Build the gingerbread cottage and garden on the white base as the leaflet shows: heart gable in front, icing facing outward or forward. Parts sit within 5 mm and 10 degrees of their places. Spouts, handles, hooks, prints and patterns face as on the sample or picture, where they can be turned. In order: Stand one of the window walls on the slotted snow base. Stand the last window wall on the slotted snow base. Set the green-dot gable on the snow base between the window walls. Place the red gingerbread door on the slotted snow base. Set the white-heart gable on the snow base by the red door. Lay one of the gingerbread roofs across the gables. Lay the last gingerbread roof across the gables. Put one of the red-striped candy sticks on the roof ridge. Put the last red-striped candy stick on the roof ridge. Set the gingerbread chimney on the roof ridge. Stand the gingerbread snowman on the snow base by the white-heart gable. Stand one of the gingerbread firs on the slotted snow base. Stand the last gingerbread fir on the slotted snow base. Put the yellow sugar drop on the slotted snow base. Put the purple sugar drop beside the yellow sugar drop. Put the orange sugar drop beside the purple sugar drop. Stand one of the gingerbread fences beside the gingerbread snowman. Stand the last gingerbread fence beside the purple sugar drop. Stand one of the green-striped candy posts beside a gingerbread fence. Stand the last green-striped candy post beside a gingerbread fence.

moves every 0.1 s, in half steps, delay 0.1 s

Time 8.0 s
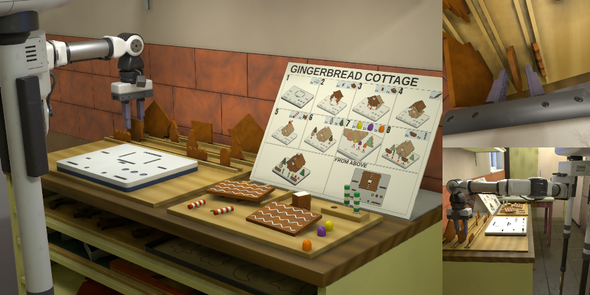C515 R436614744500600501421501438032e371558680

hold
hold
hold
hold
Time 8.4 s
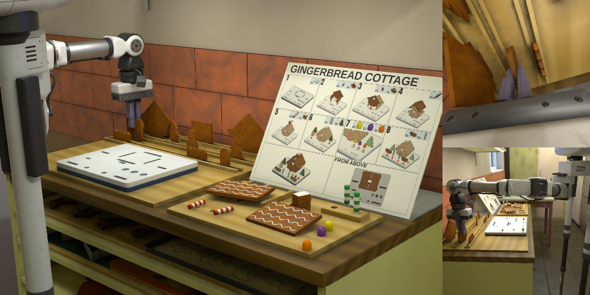C515 R436614744500600501421501438007e371558680

hold
R500482500
R501460497500498500500
R501440487500490500500
R500434471500476500500
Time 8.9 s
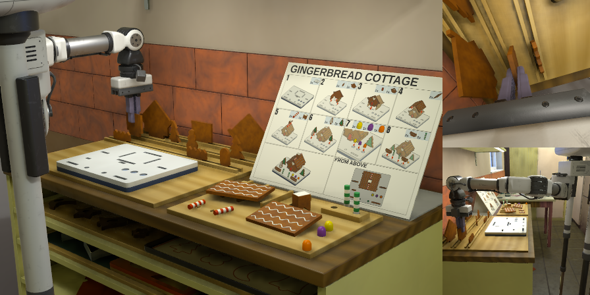C515 R436609744500600501422501437006e372556680

R502438446500456500500
R503452424500438500500
R505470412498426501500e457454467
R505484408497422499500
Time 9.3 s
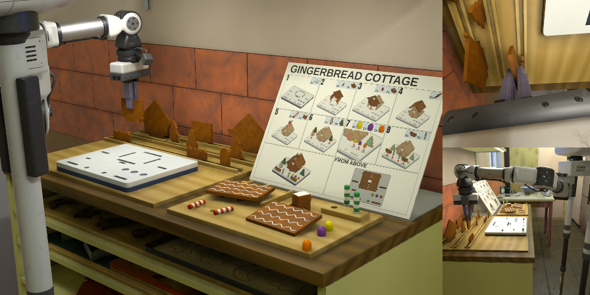C515 R437597732500600502449502414006e366548675

R506494405497420499500e461484476
R505500404498420501500e460496479
R506504405498420501500e465498481
R506506405500420500500e468504483
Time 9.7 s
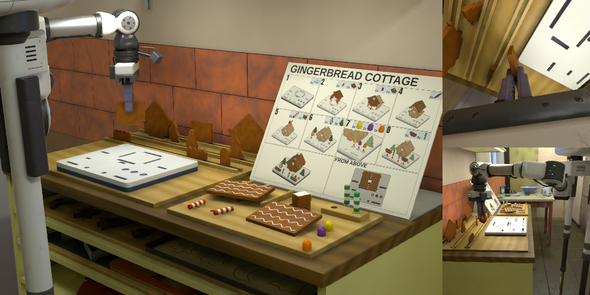C515 R438596712500600501504501400006e358542670

R504512406499422498500e470502483
R504520411497424499500e474514490
R505528423497434499500e482516495
R503536439498446501500e488510497
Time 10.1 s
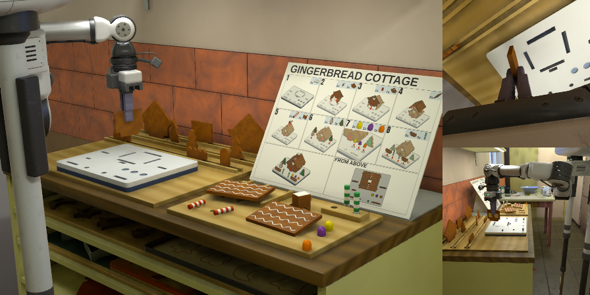C515 R438599693500600501556501417006e352543666

R503538462500468500500
R501534482500486500500
R500522496
R500508500500498500500
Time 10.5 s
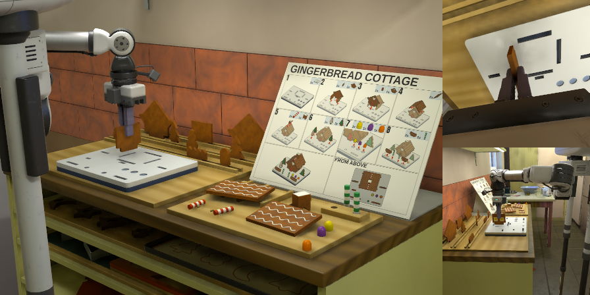C515 R439607686500600501571501430006e350545666

R500500500
hold
hold
R497502499
R494506496
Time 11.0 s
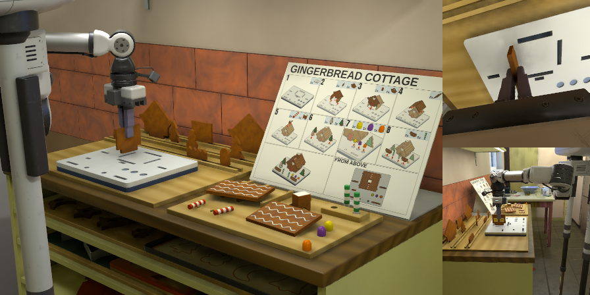C515 R439607686500600501572501430006e350545666

R492508497
R496508500
R500508500
R502508499
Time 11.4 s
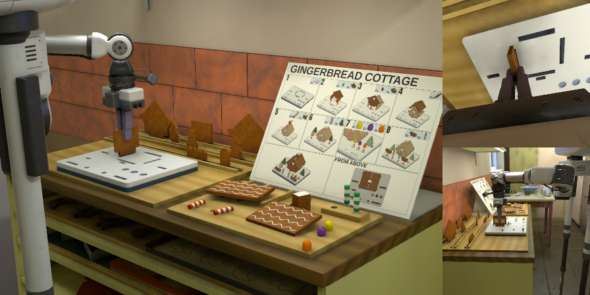C515 R438609686500600501572501430006e349546666

R500508500
R500508500
R500510500
R500510500
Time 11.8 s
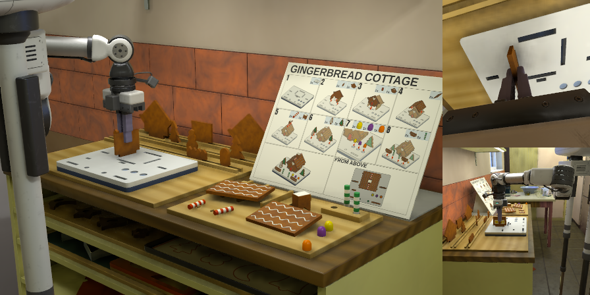C515 R438610686500600501572501430006e349547666

R500506500
R500502500
hold
hold
R500500500500500500511
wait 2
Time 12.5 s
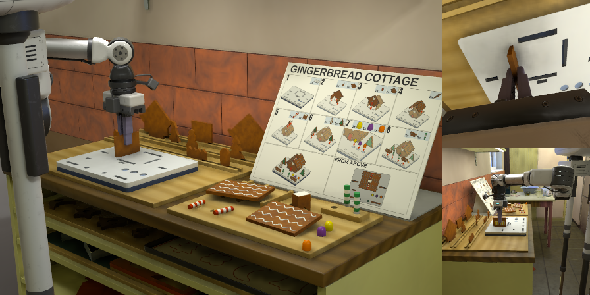C515 R438611686500600501572501430006e349547666

hold
hold
hold
R500478500
R501456502
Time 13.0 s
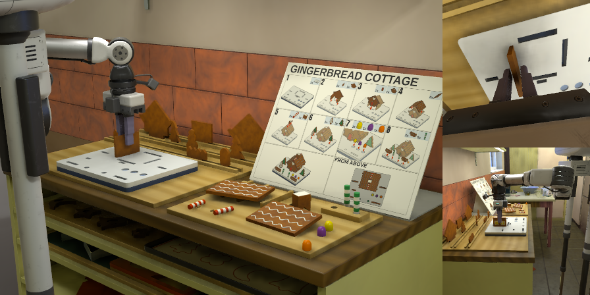C515 R438611686500600501572501430017e349547666

R509444509500492500500
R522446519500478500514e525476506
R547456540500456500500e548500529
R568472559500436500500e573502542
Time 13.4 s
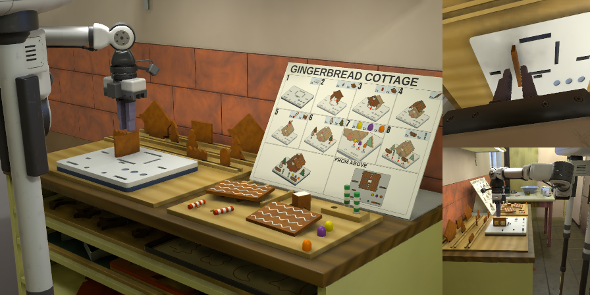C515 R440601687500600501577500436017e351543666

R580486571500424500500e589492541
R585494576500420500500
R587502577500418500500
R587506577502416499500
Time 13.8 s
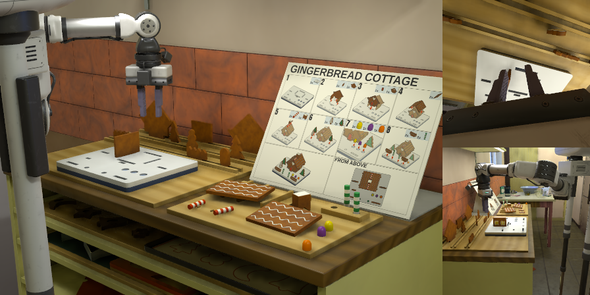C515 R453597699500600501597500474031e368542674

R585508578503416501500
R585508576503418501500
R578512572502426499500
R568516564502436499500
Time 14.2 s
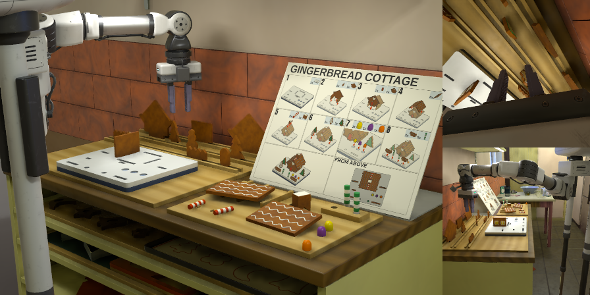C515 R471598715500600500594500534031e391542679

R549520546502452499500
R532522527503468501500
R514516516
R503506507502496499500
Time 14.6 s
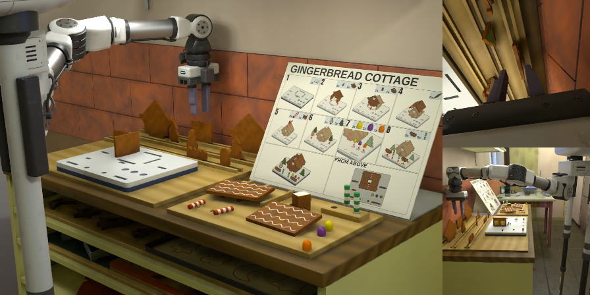C515 R485601726500600500571500571031e406546680

hold
hold
R502512499500500500500
R501524497
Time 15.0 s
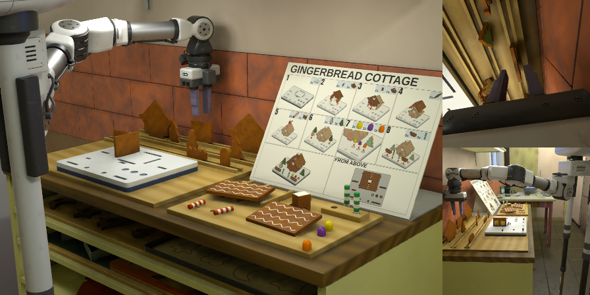C515 R485602727500600501569499572031e407546680

R499540498
R498546501
R500540500
R500528500
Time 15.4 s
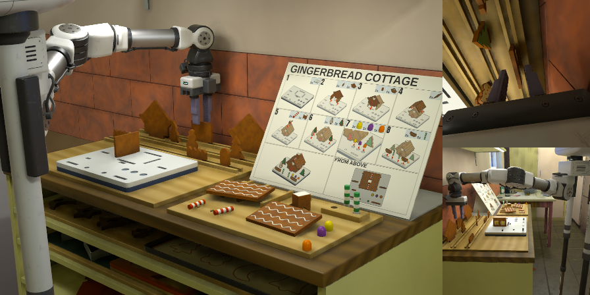C515 R485609727500600501569499572031e406549681

R500514500
hold
hold
R500500500500500500469
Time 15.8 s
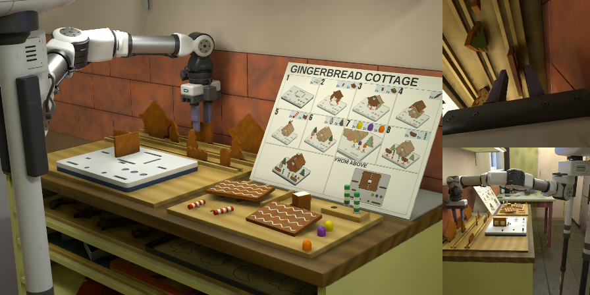C515 R485613727500600501569499572031e406551682

hold
hold
hold
hold
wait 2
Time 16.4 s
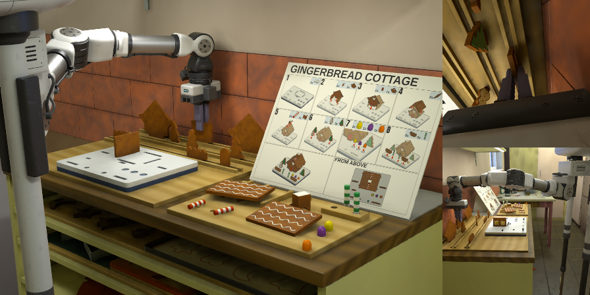C515 R485613727500600501569499572007e406551682

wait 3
R500480500
R499456498500502500500
R495428489500508500500
R488416477500518500500
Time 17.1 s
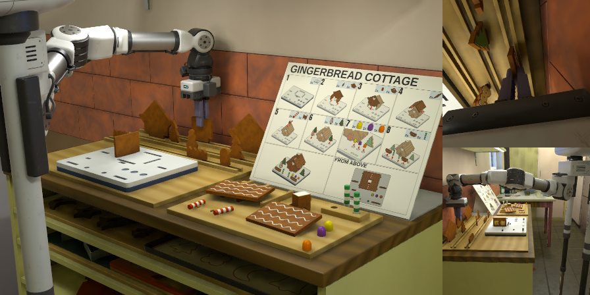C515 R485609727500600501570499572006e406549681

R477420453500536500500
R465436432500552500500e439466490
R455462415498564501500e422496498
R452482408498572501500e419510499
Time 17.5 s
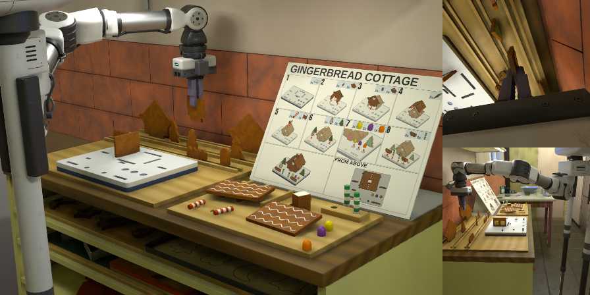C515 R482595720500600502582499558006e398540679

R450500404498574501500e421510496
R451508401498576501500e426508492
R451514401498576501500e432514491
R451516401498576501500
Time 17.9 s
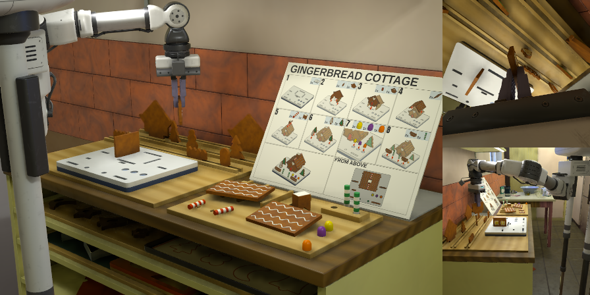C515 R471592698500600502600499503006e382541678

R452522403498574501500
R453528405498572501500
R459538418498564501500
R466544434498552501500
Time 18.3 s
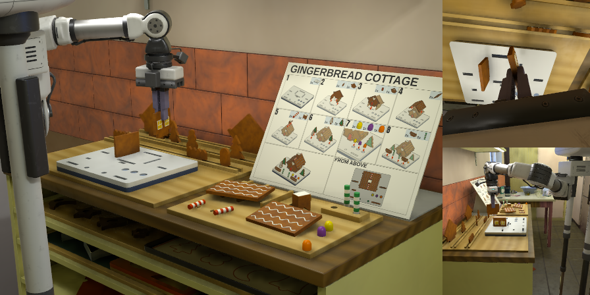C515 R460596678500600502588500452006e369545676

R479544459497532499500
R491538480497514499500
R498524495500504500500
hold
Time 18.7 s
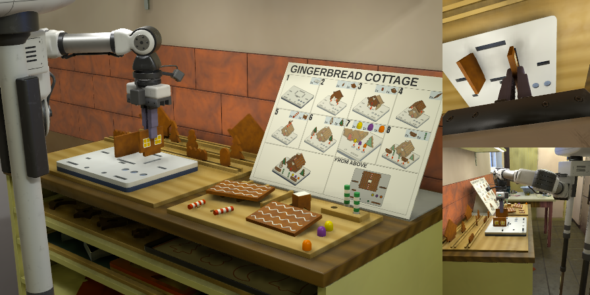C515 R455605669501600501572500431006e364551676

hold
hold
R500502500
R503508501
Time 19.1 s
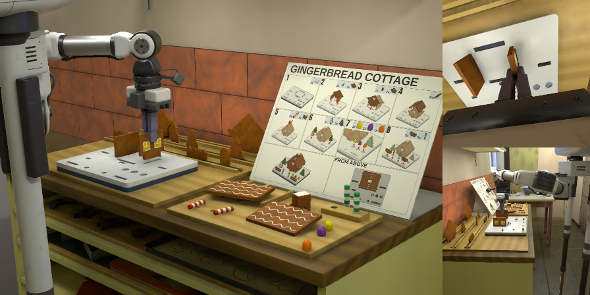C515 R455606669501600501572500431006e364551676

R503510501
R500508500
R500508500
R500508500
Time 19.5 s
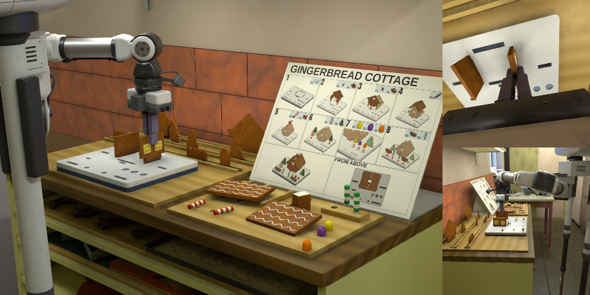C515 R456608669501600501572500431006e365552676

R500510500
R500510500
R500508500
R500508500
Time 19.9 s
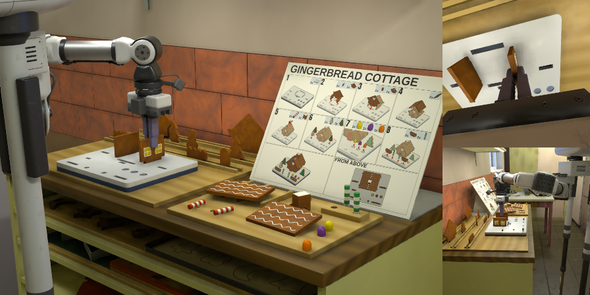C515 R456610669501600501572500431006e365553676

R500508500
hold
hold
hold
R500500500500500500512
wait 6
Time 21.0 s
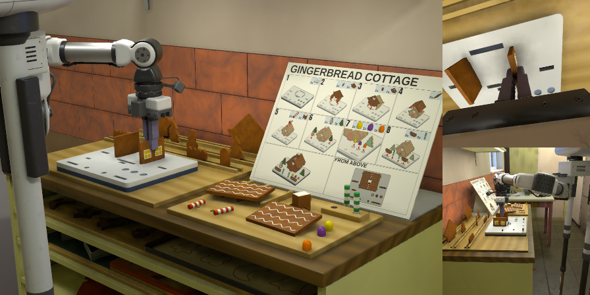C515 R456611669500600501572500431006e365554677

hold
hold
hold
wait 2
R500480500
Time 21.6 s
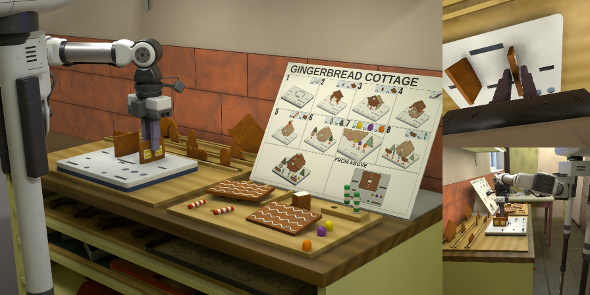C515 R456611669500600501572500431018e365554677

R500460500
R508444503500494500500
R522438510500488500522
R551436521500472500500e554466509
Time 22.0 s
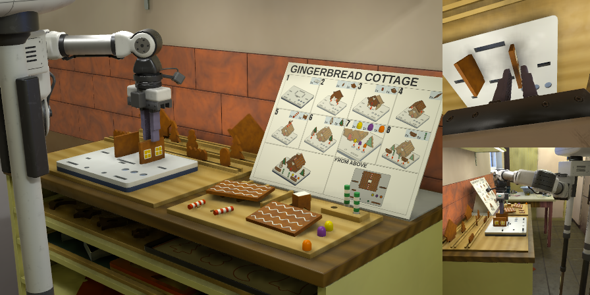C515 R456604669501600501573500432018e365550676

R578442533500458500500
R597452540500448500500
R603460544500444500500
R607466544500444500500
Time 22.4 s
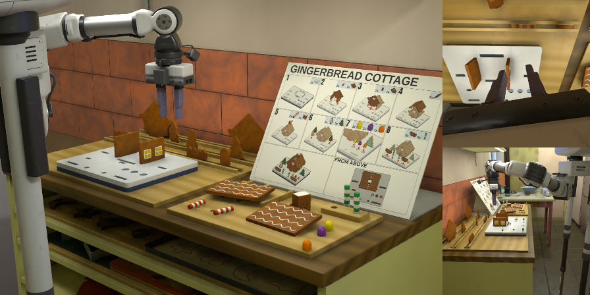C515 R471591675500600501589500454040e380542678

R608472546500442500500
R608476546502442499500
R606482545502442499500
R597496540502448499500
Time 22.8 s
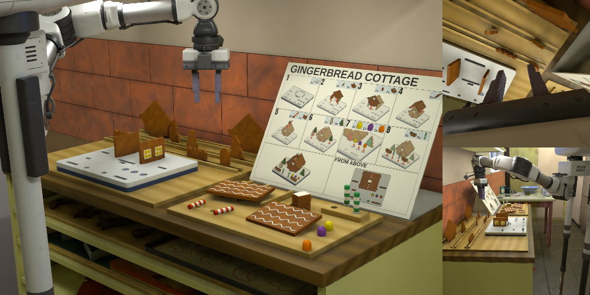C515 R490585683500600500599500489040e403537677

R582510536502456499500
R554522524502470499500
R528530514502484499500
R510522507
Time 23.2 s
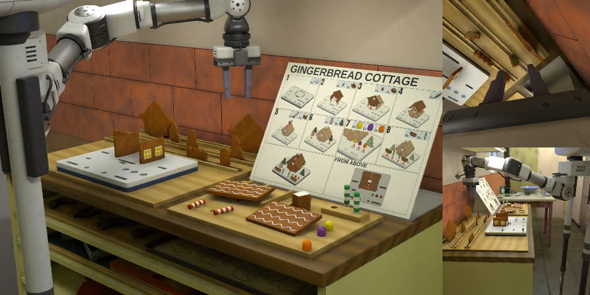C515 R510585691500600500597500525040e421538674

hold
hold
hold
R491482509500498500492
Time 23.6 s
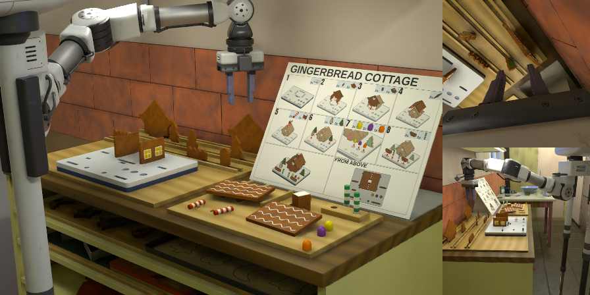C515 R512588692500600501596499528040e422539675

R479464521500494500500
R453460547500488500500
R427470572500484500500
R411484590498480501500
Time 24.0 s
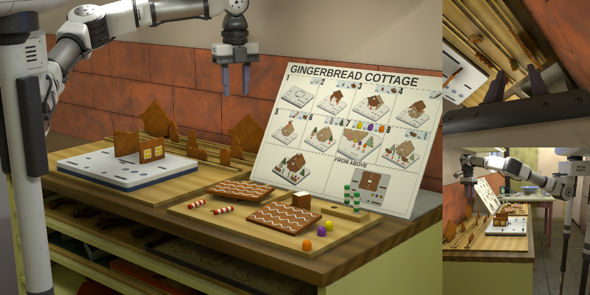C515 R507582696500600501595499532040e419537675

R405494595498478501500
R403502596500478500500
R403504596500478500500
R403504596500476500500
